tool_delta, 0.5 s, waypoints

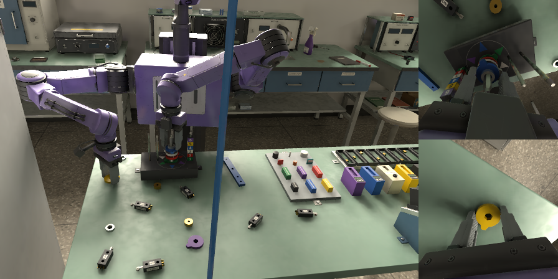R -305 684 884, 0 100 0, -74 0 67, 43. L -102 586 959, 0 100 0, -93 0 37, 44. Base. Camera 698, 3 51 86, 100 -5 0

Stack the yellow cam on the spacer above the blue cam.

R499500489500501500490 L500500480500500500511 B500500500
